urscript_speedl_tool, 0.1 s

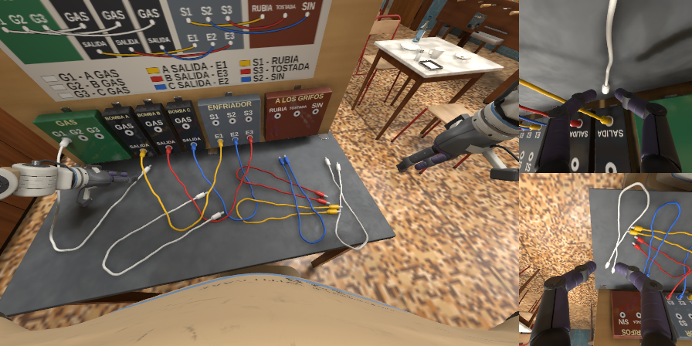R 366 326 253, -3 98 20, -99 0 -17, 27, tips 0 -22 146, 0 22 146. L -473 515 358, 17 79 59, -96 0 28, 27, tips 0 22 146, 0 -21 146. Base. Head 0 54. Camera 567, 0 81 58, 100 0 0

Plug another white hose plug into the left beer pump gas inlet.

speedl(in_tool([0.000, 0.000, 0.000, 0.00, 0.00, 0.00]), a=5) # right
rq_move(200) # right
set_thumb([0.000, 0.000, 0.000]) # right
set_index([0.000, 0.000, 0.000]) # right
speedl(in_tool([0.018, 0.009, 0.098, 0.14, -0.01, 0.12]), a=5) # left
rq_move(200) # left
set_thumb([0.000, 0.000, 0.000]) # left
set_index([0.000, 0.000, 0.000]) # left
set_base([0.000, 0.000, 0.00])
set_head([0.00, 0.00])
